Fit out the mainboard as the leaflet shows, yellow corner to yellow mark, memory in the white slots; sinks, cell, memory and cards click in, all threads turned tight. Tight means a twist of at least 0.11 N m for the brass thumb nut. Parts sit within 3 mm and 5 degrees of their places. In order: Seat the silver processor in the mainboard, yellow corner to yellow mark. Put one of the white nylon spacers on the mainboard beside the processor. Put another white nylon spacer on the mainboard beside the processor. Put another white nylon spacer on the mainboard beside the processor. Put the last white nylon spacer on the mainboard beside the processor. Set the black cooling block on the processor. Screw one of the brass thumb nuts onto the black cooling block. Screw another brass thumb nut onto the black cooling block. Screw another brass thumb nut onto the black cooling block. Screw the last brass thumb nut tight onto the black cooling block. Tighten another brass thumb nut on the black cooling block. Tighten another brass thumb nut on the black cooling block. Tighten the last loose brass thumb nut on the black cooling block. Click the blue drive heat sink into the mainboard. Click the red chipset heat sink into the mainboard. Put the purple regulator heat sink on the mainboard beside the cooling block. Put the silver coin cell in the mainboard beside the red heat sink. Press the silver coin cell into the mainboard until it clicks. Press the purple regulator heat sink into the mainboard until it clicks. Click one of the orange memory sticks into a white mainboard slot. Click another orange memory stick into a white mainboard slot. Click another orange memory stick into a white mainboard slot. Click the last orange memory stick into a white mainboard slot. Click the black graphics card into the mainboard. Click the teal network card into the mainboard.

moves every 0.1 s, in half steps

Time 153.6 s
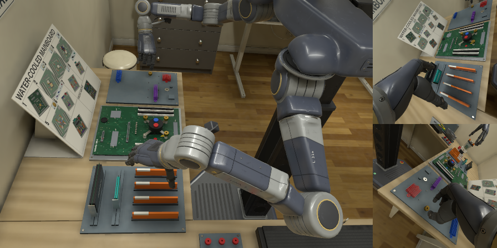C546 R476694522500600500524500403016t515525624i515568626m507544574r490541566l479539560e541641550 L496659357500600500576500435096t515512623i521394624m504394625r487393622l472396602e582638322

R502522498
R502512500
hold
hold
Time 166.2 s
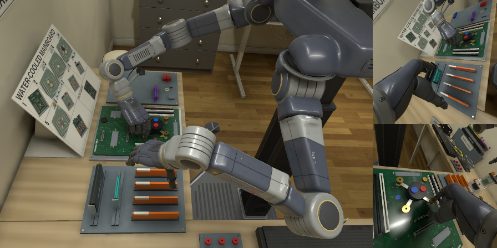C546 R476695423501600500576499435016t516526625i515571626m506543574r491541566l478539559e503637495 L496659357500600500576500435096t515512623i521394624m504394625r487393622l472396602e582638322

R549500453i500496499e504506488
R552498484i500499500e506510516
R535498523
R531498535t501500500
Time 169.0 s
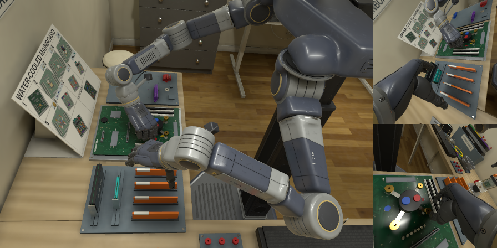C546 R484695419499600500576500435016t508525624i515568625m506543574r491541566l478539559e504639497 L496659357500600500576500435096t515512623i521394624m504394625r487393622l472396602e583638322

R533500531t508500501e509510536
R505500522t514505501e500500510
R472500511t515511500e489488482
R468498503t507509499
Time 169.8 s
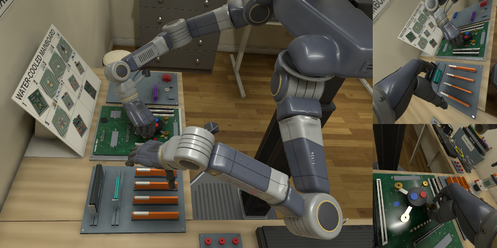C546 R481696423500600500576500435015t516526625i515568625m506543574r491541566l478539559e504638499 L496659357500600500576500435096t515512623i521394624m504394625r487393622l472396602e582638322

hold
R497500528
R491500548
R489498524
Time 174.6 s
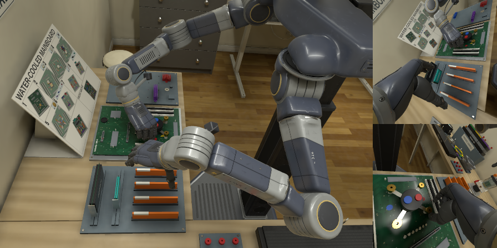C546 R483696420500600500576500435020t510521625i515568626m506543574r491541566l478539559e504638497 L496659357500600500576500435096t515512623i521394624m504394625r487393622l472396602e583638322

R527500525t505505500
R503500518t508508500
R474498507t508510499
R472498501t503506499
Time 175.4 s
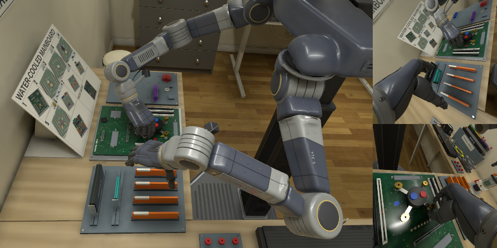C546 R481696423500600500576500435015t516526624i515569626m506543574r491541566l478539559e504638498 L496659357500600500576500435096t515512623i521394624m504394625r487393622l472396602e583638322

hold
R502482502
R502466502
R502458502
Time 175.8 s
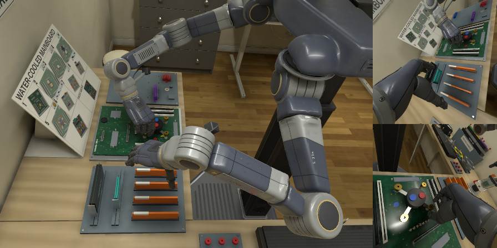C546 R481692423500600500576500435015t516526624i515569626m506543574r491541566l478539559e503637499 L496659357500600500576500435096t515512623i521394624m504394625r487393622l472396602e583638322

R502462502e490480504
R502476502
R500492504
hold
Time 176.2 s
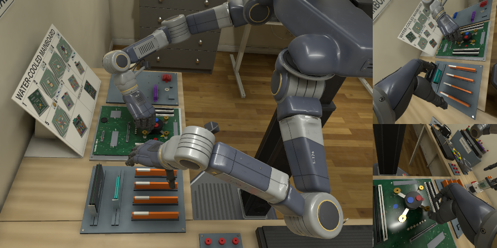C546 R481687423500600500576500435015t516526624i515569626m506543574r491541566l478539559e502635500 L496659357500600500576500435096t515512623i521394624m504394625r487393622l472396602e583638322

hold
hold
Rt499496501i500505501m500500505
Rt499485502i500518502m499503521
Rt499472501i503528500m499525542
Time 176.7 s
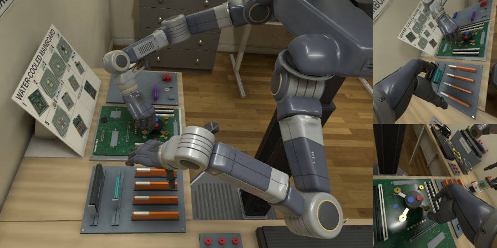C546 R481687423500600500576500435024t515520625i515576627m506543582r491541566l478539559e502635500 L496659357500600500576500435096t515512623i521394624m504394625r487393622l472396602e583638322

Rt500469498i507528498m499549543
Rt501478496i506519496m501557526
Ri505509498m501536507
Rm501518500
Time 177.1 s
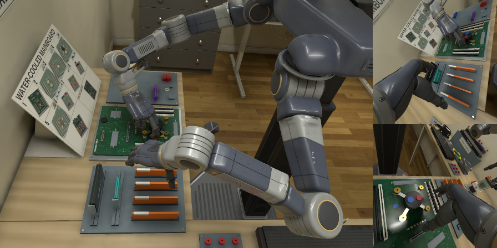C546 R481687423500600500576500435096t515490623i522605624m506600625r491541566l478539559e502635500 L496659357500600500576500435096t515512623i521394624m504394625r487393622l472396602e583638322

hold
hold
hold
hold
R502498502500490500500t499504501i500498500m500498500
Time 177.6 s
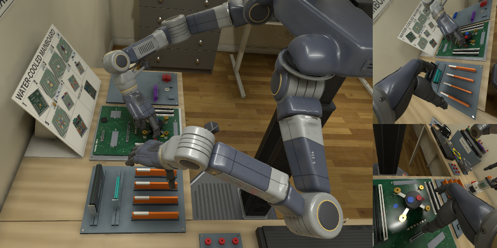C546 R481687423500600500576500435096t516488623i523606624m506606625r491541566l478539559e502635500 L496659357500600500576500435096t515512623i521394624m504394625r487393622l472396602e583638322

R502498502500478500500t499517502i500490501m500489500
R502496502500468500500t500518502i500486501m500487501
R500496502500458500500t500514500i500487500m500488500
R500498504500454500500t500511500i500488500m500488500
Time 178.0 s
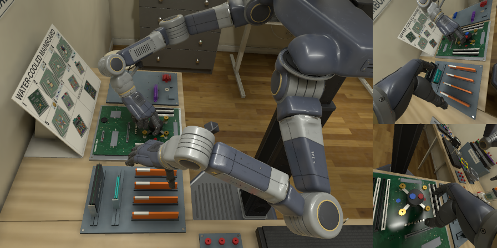C546 R481687423500600500589500454071t515506625i523591625m506593626r491541566l478539559e500632493 L496659357500600500576500435096t515512623i521394624m504394625r487393622l472396602e583638322

R502504504500458500500t500514500i500488500m500488500
R502512504500472500500t500515500i500488500m501488500
R502520504t500512500i500488500m501488500
R502522504t500509500i500488500m500488500
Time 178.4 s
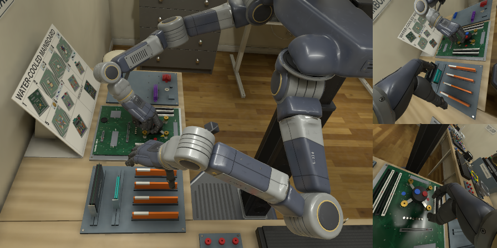C546 R481689424501600500597499474040t515522625i523576625m507578625r491541566l478539559e500630486 L496659357500600500576500435096t515512623i521394624m504394625r487393622l472396602e583638322

R502518502t500507500i500488500m500488500
Rt500503500i500495500m500494500
R502502500t500503500i500496500m500495500
Rt501509497i500495498m500495498l501500499
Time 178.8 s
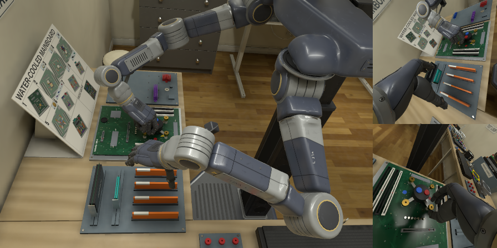C546 R481692424501600500597499474024t515528625i523566625m506567626r491541566l478539559e500631485 L496659357500600500576500435096t515512623i521394624m504394625r487393622l472396602e583638322

Rt500501500i500498500m500497500l501500500
Rt501508498i500496499m500496499r500500499l500500499
Rt500501500i500501500m500499500r499500500l500499500
Rt500497501i500502501m500501501
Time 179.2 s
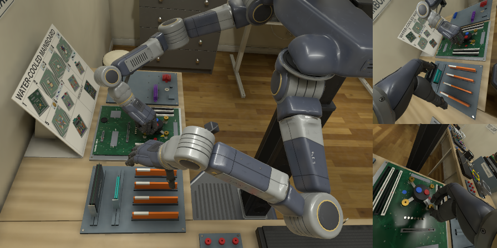C546 R481692424501600500597499474013t516535623i523562624m506562625r490540565l479539559e500631485 L496659357500600500576500435096t515512623i521394624m504394625r487393622l472396602e583638322

Rm500502501r500500501l500500501
hold
hold
R502506504
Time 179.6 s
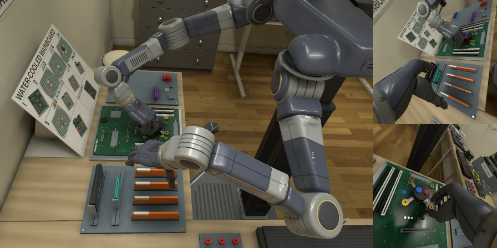C546 R481692424501600500597500474019t515530625i523565626m506564626r490540566l479539560e500631485 L496659357500600500576500435096t515512623i521394624m504394625r487393622l472396602e583638322

R502512504
R502516502500498500500
R502514502
R502508502
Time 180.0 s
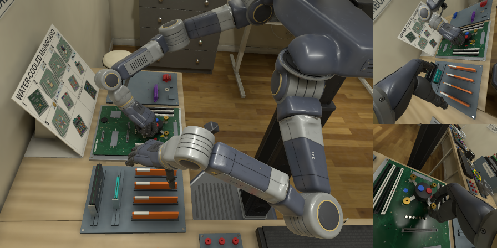C546 R481696424501600500597499475020t515530625i523565626m506564626r490540566l479539560e501632484 L496659357500600500576500435096t515512623i521394624m504394625r487393622l472396602e583638322

hold
hold
R502500504t500505500i500494500m500495500
R502500504500502502500t500506500
Rt500506500i500493500m500494500
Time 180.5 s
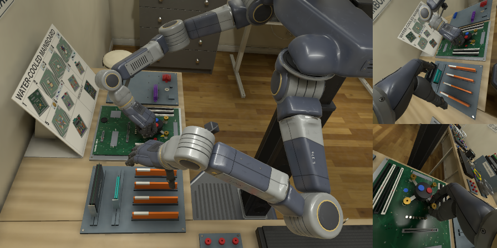C546 R481696424500600500597500474012t515533625i524560626m507561626r490540566l479539560e501633484 L496659357500600500576500435096t515512623i521394624m504394625r487393622l472396602e583638322

R502498502500504500500t500501499i500493499m500499499
Rt500505498i500496498m500496498
R500500502500504500500t501515495i499494497m499492496r500500498l500500498
Rt502520494i498492497m499490496r500500497l501500497e498494502
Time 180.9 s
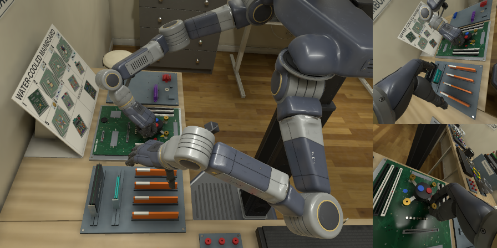C546 R481696424500600501596500471009t516535624i524558625m506560625r490540565l478539559e501633485 L496659357500600500576500435096t515512623i521394624m504394625r487393622l472396602e583638322

R502498502498502500500t501518494
R502498502498504500500r500500497l501501497
R502498502500508500500t501516494r500500497
R502498502500528500500r500500497l500500498
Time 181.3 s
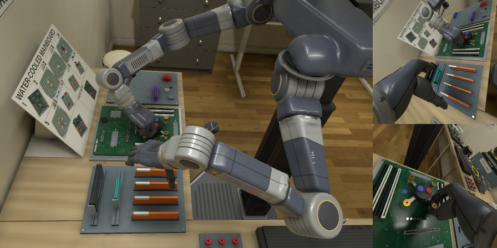C546 R481696424500600500594500466009t515535624i524557626m506561626r490540561l479540555e501633487 L496659357500600500576500435096t515512623i521394624m504394625r487393622l472396602e582638322

R502498502500552500500i498492497r500500497l500500498
R502498502500562500500e514526568
R502498502500564500500r500501497l500501498
R502498502500564502500t504517494i498492497m500489495l500501498
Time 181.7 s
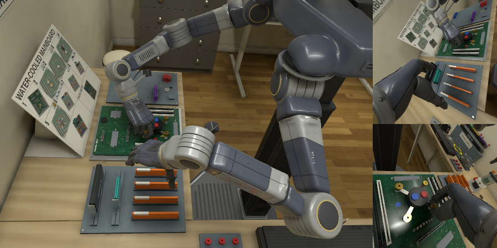C546 R481696424501600501568500427008t513536624i524557625m506561626r491541558l479541553e504639500 L496659357500600500576500435096t515512623i521394624m504394625r487393622l472396602e582638322

R502498502500564502500
R502498502498564500500t506518494r499501499l500501499e530524555
R502498502498564500500i498491497l500501499
R500498502500564500500t506520492i498491496m499488494r499501499
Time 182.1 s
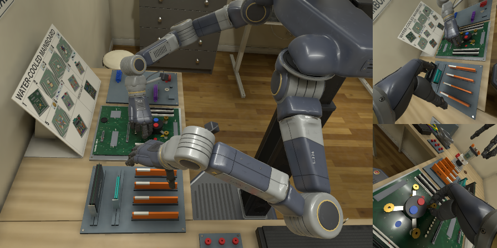C546 R481696424500600500526500404008t513536624i524557625m507561626r490542557l478542551e511645513 L496659357500600500576500435096t515512623i521394624m504394625r487393622l472396602e582638322

R500498502500560500500r500501499
R500498502500538500500t507521492i498490496m499487494
Rt507523491i497489496m499486494
R500496502500502500500t508523491
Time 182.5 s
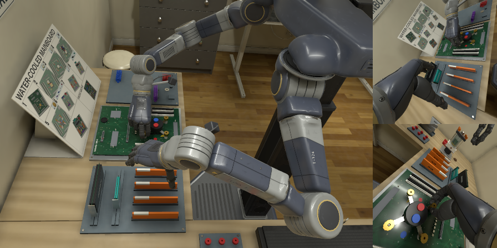C546 R481696424500600500504500400007t513536624i524556625m507561626r490543556l478542551e515648517 L496659357500600500576500435096t515512623i521394624m504394625r487393622l472396602e582638322

hold
R500498502t506517494i498492497m499489495
R500498502500498500500t502506498i499497499m499496498
R500498502500496500500t500499500i500501500m500501500
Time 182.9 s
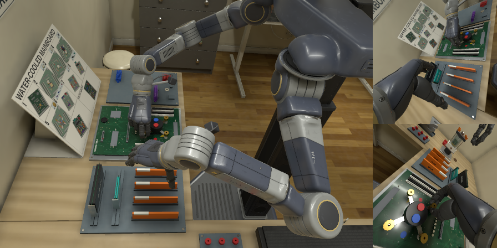C546 R482696424500600500505500400009t513536624i524557625m507561626r490543556l478542551e515648517 L496659357500600500576500435096t515512623i521394624m504394625r487393622l472396602e582638322

R500498502500492500500t500498500i500502500m500502500
R500498502500482500500t500497500i500503500m501503500
R500500502502448500500t500496500i500503500m500504500
R500500502502412500500t501496500i499505499r500500503l501498502
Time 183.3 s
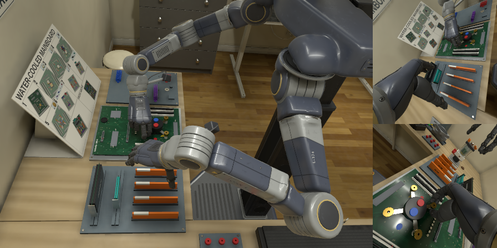C546 R481696424500600501533501406017t512532624i525562626m507566626r490543556l478542551e512646514 L496659357500600500576500435096t515512623i521394624m504394625r487393622l472396602e582638322

R500500500500396500500t502497500i499505499m499501499r500499504l500499503e444450418
R502498500498394500500m499498499r500498507l500498506
R502498500498394500500i500501500r500499504l500499504
R504498500500402500500t501500500i500499501m500499500r500500503l500500502
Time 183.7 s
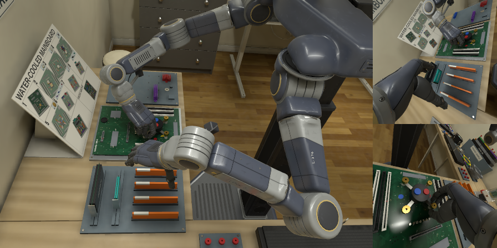C546 R481696424500600500590500457020t514530624i524566625m506564625r490541563l478540557e502636494 L496659357500600500576500435096t515512623i521394624m504394625r487393622l472396602e582638322

R504496502500438500500r500500502l501500502
Rr500500502
R500500504r500500502l500500502
Rl500500501
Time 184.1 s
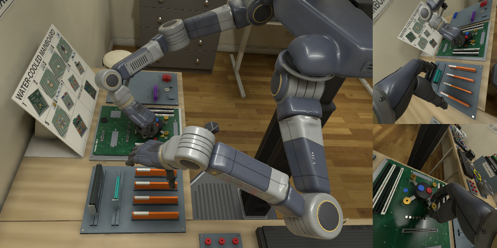C546 R481696424500600500597500474020t515530624i524565626m506564625r490541565l478540559e501632485 L496659357500600500576500435096t515512623i521394624m504394625r487393622l472396602e582638322

Rr500499501l500500501
Rt500503500i500495500m500496500
Rt500504500i500494500m500495500
Ri500494499m500495500
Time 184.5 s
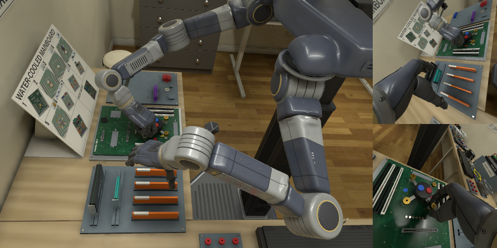C546 R481696424500600500597500474014t515532624i524560626m506561626r490540566l478540559e501632485 L496659357500600500576500435096t515512623i521394624m504394625r487393622l472396602e582638322

R502500504500502500500t500503501i500493500m500499500
R502500504500504500500t500503499i500497499m500498499
Rt501512496i499494497m500494497r500500498l501500498
R500500502500502500500t502516494i498493496m499491496r500500497
